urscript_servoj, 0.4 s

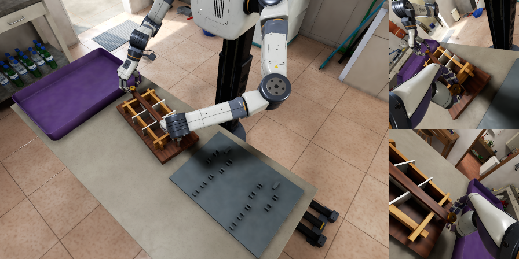R joints 10 33 -28 124 12 -85 40, 473 -192 112, 0 0 -100, 100 -2 0, 30, tips 15 24 124, 24 69 125, 6 70 125, -10 43 56, -22 41 51. L joints 62 35 -73 72 106 -81 -90, 535 158 112, 0 0 -100, 48 88 0, 30, tips 14 -24 124, 24 -68 125, 6 -70 125, -10 -43 56, -22 -42 51. Torso joints 843. Base. Camera 907 588 905, -44 -40 -80, -66 75 -1
servoj([0.1806, 0.5706, -0.4903, 2.1557, 0.2080, -1.4799, 0.6977]) # right
rq_move(175) # right
set_thumb([0.015, 0.024, 0.124]) # right
set_index([0.024, 0.069, 0.125]) # right
set_middle([0.006, 0.070, 0.125]) # right
set_ring([-0.010, 0.043, 0.056]) # right
set_little([-0.022, 0.041, 0.051]) # right
servoj([1.0791, 0.6194, -1.2740, 1.2598, 1.8473, -1.4135, -1.5665]) # left
rq_move(176) # left
set_thumb([0.014, -0.024, 0.124]) # left
set_index([0.024, -0.068, 0.125]) # left
set_middle([0.006, -0.070, 0.125]) # left
set_ring([-0.010, -0.043, 0.056]) # left
set_little([-0.022, -0.042, 0.051]) # left
set_torso([0.843])
set_base([0.000, 0.000, 0.0000])

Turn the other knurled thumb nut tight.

servoj([0.3125, 0.8340, -0.5521, 2.0094, 0.9530, -1.1040, -0.1140]) # right
rq_move(172) # right
set_index([0.024, 0.070, 0.125]) # right
set_ring([-0.010, 0.040, 0.065]) # right
set_little([-0.021, 0.039, 0.059]) # right
servoj([0.9887, 0.8478, -1.2818, 1.6360, 1.5604, -0.8821, -0.6467]) # left
rq_move(171) # left
set_thumb([0.015, -0.023, 0.125]) # left
set_index([0.024, -0.069, 0.126]) # left
set_middle([0.006, -0.071, 0.125]) # left
set_ring([-0.010, -0.042, 0.060]) # left
set_little([-0.022, -0.041, 0.055]) # left
set_base([0.000, 0.000, 0.0001])
